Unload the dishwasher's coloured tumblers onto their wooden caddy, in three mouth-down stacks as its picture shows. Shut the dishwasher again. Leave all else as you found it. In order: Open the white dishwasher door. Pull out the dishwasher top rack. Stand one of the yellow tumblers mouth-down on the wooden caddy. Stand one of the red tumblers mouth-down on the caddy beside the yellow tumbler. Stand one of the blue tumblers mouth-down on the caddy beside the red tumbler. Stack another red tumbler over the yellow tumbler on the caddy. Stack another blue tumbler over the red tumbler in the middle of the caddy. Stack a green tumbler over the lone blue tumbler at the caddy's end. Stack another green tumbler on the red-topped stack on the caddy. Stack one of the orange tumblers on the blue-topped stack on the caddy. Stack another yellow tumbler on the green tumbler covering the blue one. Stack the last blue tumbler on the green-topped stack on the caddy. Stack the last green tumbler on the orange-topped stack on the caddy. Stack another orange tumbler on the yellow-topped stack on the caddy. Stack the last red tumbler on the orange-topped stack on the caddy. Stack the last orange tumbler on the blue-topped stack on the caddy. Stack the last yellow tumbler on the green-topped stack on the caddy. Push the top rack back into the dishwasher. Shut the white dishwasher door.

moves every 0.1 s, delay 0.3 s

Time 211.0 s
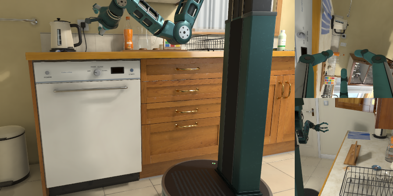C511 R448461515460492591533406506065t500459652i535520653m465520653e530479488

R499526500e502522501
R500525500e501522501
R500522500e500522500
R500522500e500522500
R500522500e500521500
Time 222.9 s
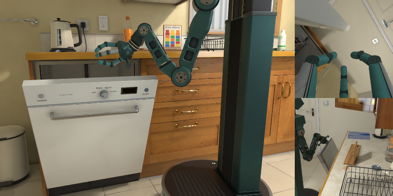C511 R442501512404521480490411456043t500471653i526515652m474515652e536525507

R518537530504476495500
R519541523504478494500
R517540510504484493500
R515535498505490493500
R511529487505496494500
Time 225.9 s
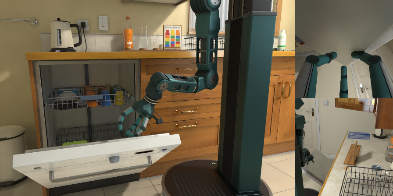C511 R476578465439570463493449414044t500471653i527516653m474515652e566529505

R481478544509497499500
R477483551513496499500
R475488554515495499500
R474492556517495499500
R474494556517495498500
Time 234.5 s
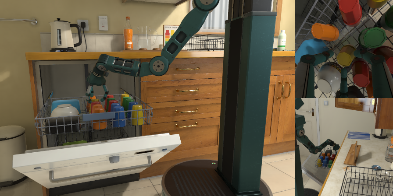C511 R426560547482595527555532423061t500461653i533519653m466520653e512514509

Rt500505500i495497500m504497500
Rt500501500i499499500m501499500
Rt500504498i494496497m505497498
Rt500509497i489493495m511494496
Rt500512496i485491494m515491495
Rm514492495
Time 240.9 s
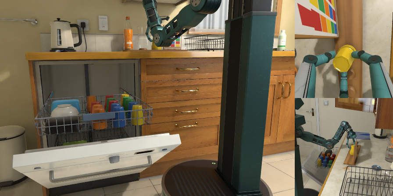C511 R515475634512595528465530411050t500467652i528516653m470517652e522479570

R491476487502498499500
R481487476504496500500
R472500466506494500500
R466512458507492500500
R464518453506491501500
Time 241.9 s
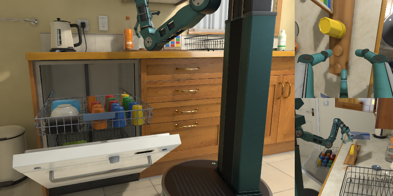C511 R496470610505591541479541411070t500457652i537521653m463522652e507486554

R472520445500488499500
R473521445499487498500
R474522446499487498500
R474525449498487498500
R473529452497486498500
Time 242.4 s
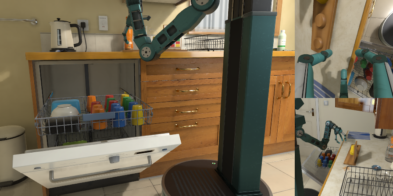C511 R479481583496589545497545411070t500457652i537521653m463522652e502499531

R470535457496486497500
R469541463495486497500
R468545468495486497500
R467546471495486497500
R467547472495486498500
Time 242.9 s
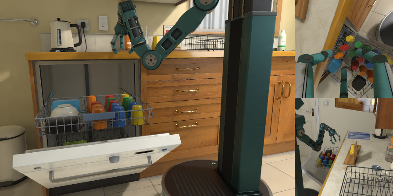C511 R463495556489591540521541411070t500457652i537521653m463522652e505508512

R468548473495486498500
R469549474495487498500
R470549475495487498500
R473551478495488499500
R477551482496490499500
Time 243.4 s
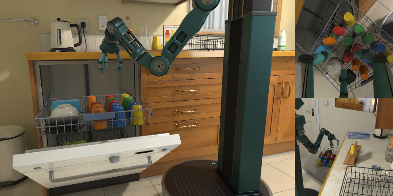C511 R446520540486595529545532417070t500457652i537521653m463522652e512514506

R485545488498494500500
R493536494499497500500
R498521499
hold
R499500501
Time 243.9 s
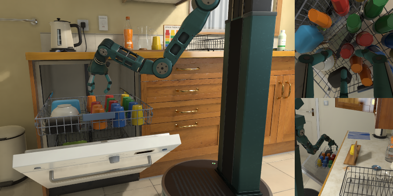C511 R433546530485597519561524424070t500457652i537521653m463522652e515516503

hold
R500501501t500503500i497498500m502499500
R499508502t500505500i495497500m504497500
R498516502500500501500
R498521502t500505500i495497500m504497500
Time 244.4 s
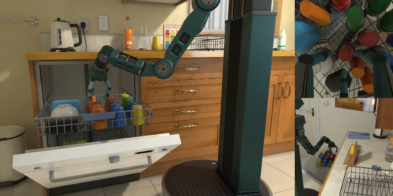C511 R432552529485597519561524425070t500457652i537521653m463522652e516516503

R499521501t500505500i495497500m504497500
R500518500t500505500i495497500m504497500
R500514500t500505500i495497500m504497500
Rt500505500i495497500m504497500
R500502500t500505500i495497500m504497500
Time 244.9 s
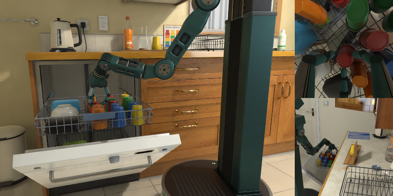C511 R432561530484597519561524425055t500464652i530517653m468518653e517517504

Rt500502499i497498499m503498499
Rt500506498i492495497m508495497
Rt500510496i487492494m513492495
Rt500511496i486492493m514492494
Ri486492494m514492495
R500499500
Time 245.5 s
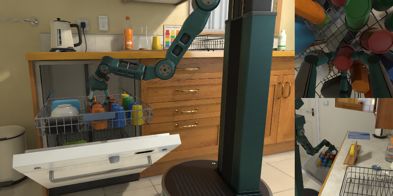C511 R432564530484597519561525425046t500468652i526515653m472516652e517517504

R500493500
R500484500
R500472500
R500462500
R500451501500501500500
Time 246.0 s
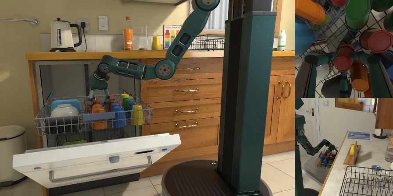C511 R432562530484597519561525425045t500469652i525515652m472516652e517517504

R501443503
R505438508501504500500
R509438512502506500500
R512439516502508501500
R513441518502509501500
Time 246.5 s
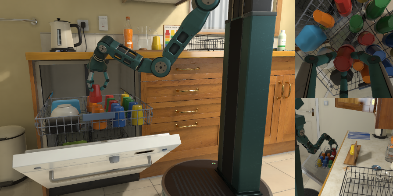C511 R432538531484597519560525424045t500469652i525515652m472516652e513515504

R513441520503510501500
R513441520504510501500
R514442521505510502500
R515443523505510502500
R516444525505510502500
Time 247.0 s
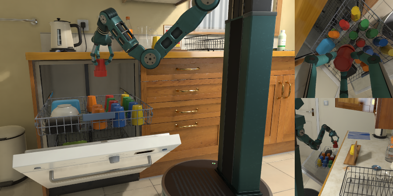C511 R439506540485595526547530417045t500469652i525515652m472516652e502506506

R516447529505510503500
R515456537504511503500
R516464545503511502500
R518475553502511501500
R520483557500510501500
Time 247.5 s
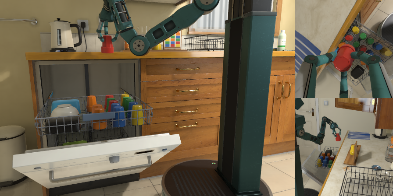C511 R447476554486592537530539413045t500469652i525515652m472516652e490491512

R522489558498509500500
R525491558498509500500
R528491557498509500500
R530491556497508500500
R532490554497507500500
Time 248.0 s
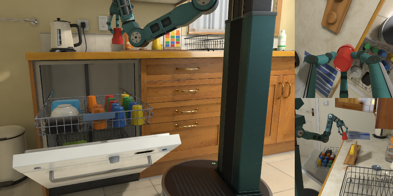C511 R459466582492592538512539409045t500469652i525515652m472516652e489480531

R535489552496507500500
R537488550495507499500
R538489549495507499500
R535494543495506499500
R531501535495505499500
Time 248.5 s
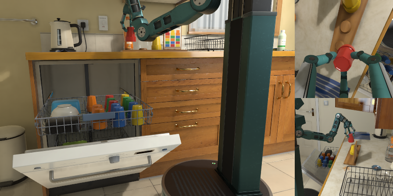C511 R476460611498595532499532405045t500469652i525515652m472516652e499472553

R521512523497504500500
R511520512498502500500
R503516504
hold
R500500499
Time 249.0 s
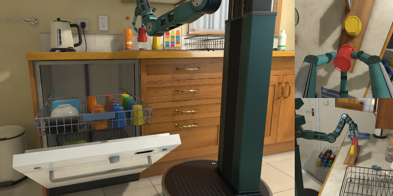C511 R492462629502597524490524403045t500469652i525515652m472516652e511464568

hold
hold
Ri487493495m513491495
R499504499m513491495
R499511498m513491495
R500516498m513491495
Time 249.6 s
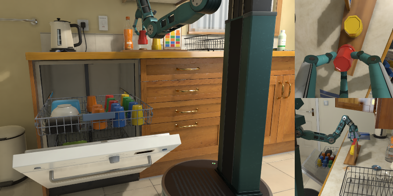C511 R493465629502597523490524403045t500469652i525515652m472516652e512467568

R500517499m513491495
R500515499m513491495
R500512499m513491495
R500507500i487493495m513491495
R500503500i487493495m513491495
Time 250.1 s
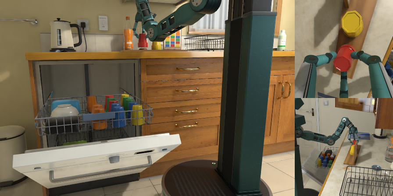C511 R493470628502597523490524403045t500469652i525515652m472516652e513472567

Ri487493495m513491495
Ri487493495m513491495
Ri487493495m513491495
Rt500505499i493496498m507495498
R500499500t500501500i499500500m501500500
Rt500499500i501500500m499500500
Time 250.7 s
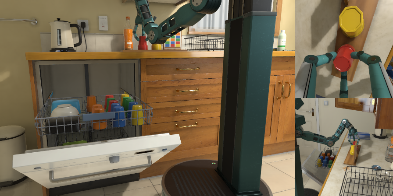C511 R493474628502597524490524403045t500469652i525515652m472516652e513475566

R500499500t500499500i501501500m499501500
R500494500t500498500i502501500m498501500
R500484500t500497500i502501500m498501500
R498476497501500500500t500491500i509505500m493504500
R496473491502500501500t500491500i509505500m493504500
R491480481505498501500
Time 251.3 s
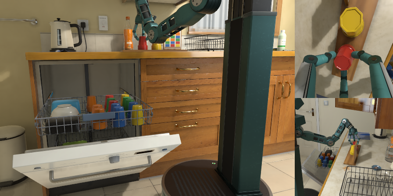C511 R493472628502597523490524403050t500467652i528516653m470517653e513474566

R485493470508497502500i504502500
R480508459509496503500
R478519451509495504500
R480525447507494504500
R483527445505494503500
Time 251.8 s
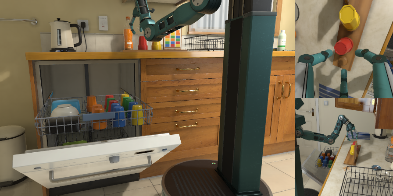C511 R488463619499595532492532406069t500457652i537521653m463521653e508472563

R485528444504494502500
R487528444503493502500
R489527443502492502500
R490527444501492501500
R491529445500492500500
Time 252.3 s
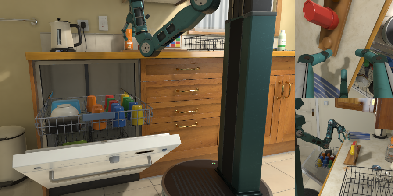C511 R477477591489590543500543410069t500457652i537521653m463522653e503493541

R491533447498491500500
R490537451496491500500
R489541455496492499500
R489544457495492499500
R489547459495491499500
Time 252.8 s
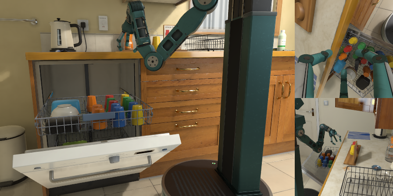C511 R471492562480589541514544411069t500457652i537521653m463522653e507509518

R489547460495491500500
R490547460495492500500
R490548461494492500500
R490549462495491500500
R490550465495492500500
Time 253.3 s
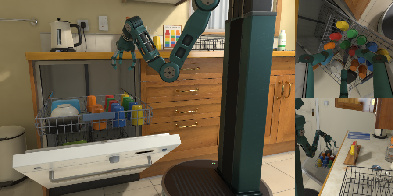C511 R465517540476592531528537411069t500457652i537521653m463522653e523521505

R492551470496493500500
R495548478497495500500
R497541487498497500500
R499528495
R500513499
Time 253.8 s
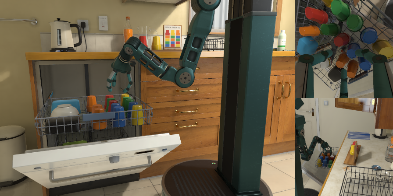C511 R459543521473594520540530413069t500457652i537521653m463522653e538526500

hold
hold
hold
hold
R500506499t500503500i497498500m503499500
R500513499t500505500i495497500m504497500
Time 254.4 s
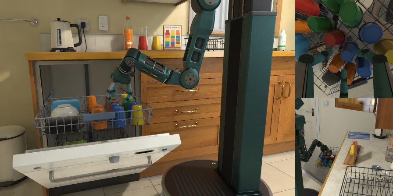C511 R459553519473594518541529414069t500457652i537521653m463522653e543528500

R500519499499499500500t500505500
R500521499t500505500i495497500m505497500
R500518500t500505500i495497500m505497500
R500513500t500505500i495497500m505497500
R501507500t500505500i495497500m505497500
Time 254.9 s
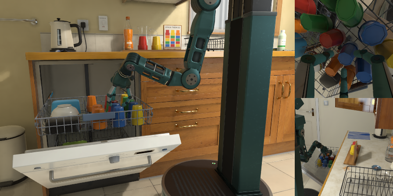C511 R459559519472595517542528414060t500462652i533519653m466519653e545528500

Rt500505500i495497500m505497500
Rt500502500i499500500m501500500
R500501500t500504499i494497498m506497498
Rt500508497i489493495m511493495
Rt500511496i485491494m516491494
hold
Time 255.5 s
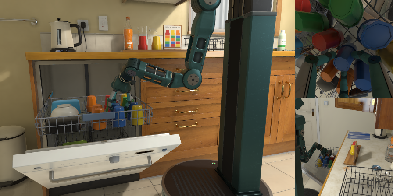C511 R459564518472595517542528414048t500468653i528516653m471517653e546528500

R500499500
R500493500
R499484500
R499472500
R500463500
R500452502
R499444504501501500500
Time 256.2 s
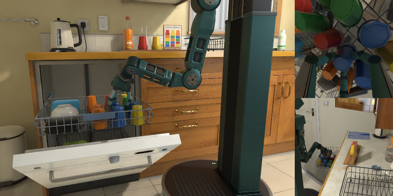C511 R459561518472595517542528414046t500469652i527515652m472516652e546528500

R498441511501502500500
R497442519502503500500
R496443526503504501500
R496444529503505501500
R496445530504505501500
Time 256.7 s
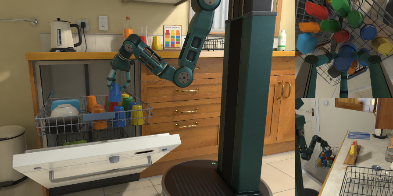C511 R459535521472594518541529413046t500469652i527515652m472516652e535525500

R496445531505505502500
R496446531505505502500
R496446532505505502500
R497448533506505503500
R498449535506505503500
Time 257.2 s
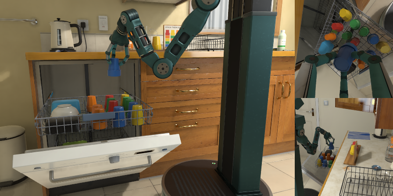C511 R457505536472592526533535412046t500469652i527515652m472516652e513515504

R499451538505505502500
R499455543504504501500
R501465550502504501500
R503474556499504500500
R505481559497504499500
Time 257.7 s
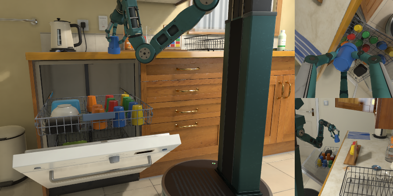C511 R456480552471589536524544413046t500469652i527515652m472516652e496498514

R507484561496504499500
R510485561495503499500
R513485560494503499500
R515485559494503499500
R516487559494502499500
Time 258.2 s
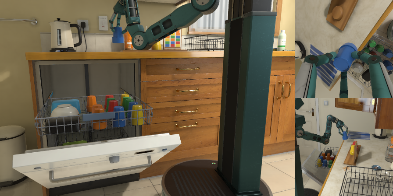C511 R458465581475589538518543411046t500469652i527515652m472516652e493482538

R515495553495502500500
R513503545496502500500
R508515530498501500500
R503522515499501500500i485493495m515493495
R500517505i485493495m515493495
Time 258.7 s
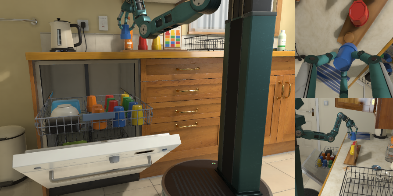C511 R467458615479594527514530406046t500469652i527515652m472516652e503467561

Ri485493495m515493495
R500500499i485493494m515493494
R501500499i485493494m515493494
R500502499i485493494m515493494
R500508499499500499500i485493495m515493495
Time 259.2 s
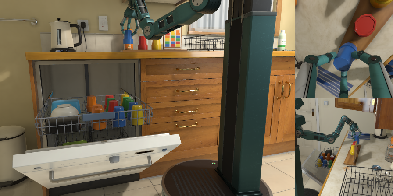C511 R469464623480595525513528405046t500469652i527515653m472516652e508469564

R501515498499500498500i485493495m515493495
R501518499499500498500i485493495m515493495
R501516499i485493494m515493495
R500513500i485493494m515493495
R500509500i485493494m515493495
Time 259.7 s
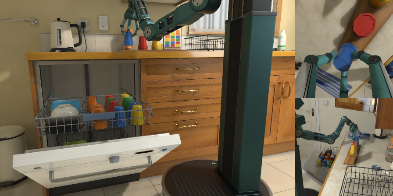C511 R470468623481595524513527405046t500469652i527515653m472516652e508472563

R500505500i485493494m515493495
Ri485493494m515493494
Ri485493494m515493494
Ri485493495m515493495
Rt500507498i488495496m511495497
